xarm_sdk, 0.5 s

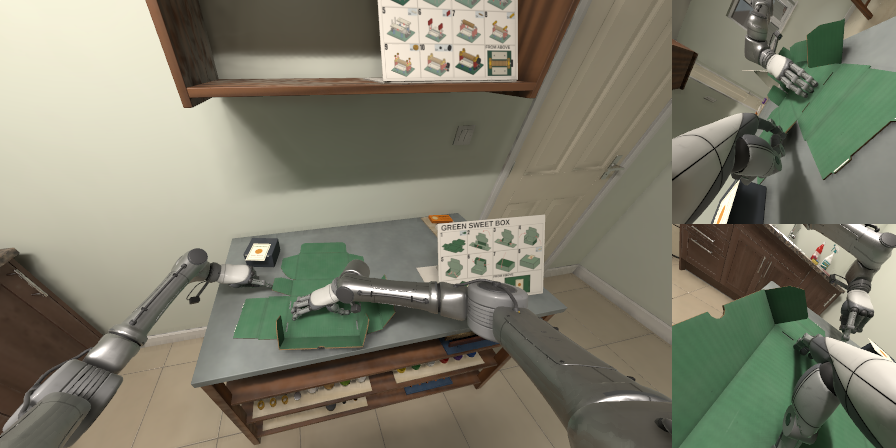R 578 36 -6, 2 0 -100, 0 100 0, 104, tips 6 -40 114, 25 143 112, 7 143 112, -12 144 108. L 691 291 36, 38 -20 -90, -4 97 -23, 0, tips 27 -85 102, 30 -114 132, 6 -43 74, -11 -41 64. Base. Camera 137 0 717, 81 -2 -59, -3 -100 0
right.set_servo_cartesian([578.4, 35.6, -6.1, 180.0, 1.1, -179.9])
right.set_gripper_position(850)
right.move_thumb(5.7, -39.9, 114.0)
right.move_index(24.5, 142.9, 111.8)
right.move_middle(6.5, 143.0, 111.7)
right.move_ring(-11.5, 143.6, 107.9)
left.set_servo_cartesian([691.3, 291.5, 35.9, -165.5, 21.1, -172.4])
left.set_gripper_position(0)
left.move_thumb(27.2, -85.4, 101.7)
left.move_index(30.5, -114.1, 132.2)
left.move_middle(5.7, -42.6, 73.5)
left.move_ring(-10.7, -40.6, 63.5)
base.move(0.0, 0.0, 0.0)

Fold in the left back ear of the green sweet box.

right.set_servo_cartesian([577.4, 33.8, -22.0, 179.6, -0.1, -179.8])
right.move_thumb(6.7, -31.9, 121.0)
right.move_index(24.5, 142.9, 111.9)
right.move_middle(4.2, 133.0, 118.0)
right.move_ring(-11.5, 143.7, 107.8)
left.set_servo_cartesian([693.6, 269.0, 69.4, -169.9, 21.4, -174.1])
left.move_thumb(27.7, -85.1, 101.6)
left.move_index(32.5, -130.1, 125.1)
left.move_middle(6.3, -42.4, 71.4)
left.move_ring(-10.7, -40.4, 63.8)
base.move(0.0, -0.1, 0.0)
